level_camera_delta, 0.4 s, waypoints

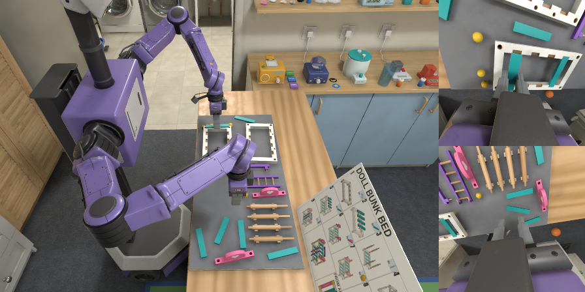R 43 735 482, 0 100 0, 1 0 -100, 27. L -19 835 927, 4 98 -19, -2 -19 -98, 19. Base. Camera 926, -1 72 69, 100 1 0

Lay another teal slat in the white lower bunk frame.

R500500500500500500500 L501519490496498500481 B500500500
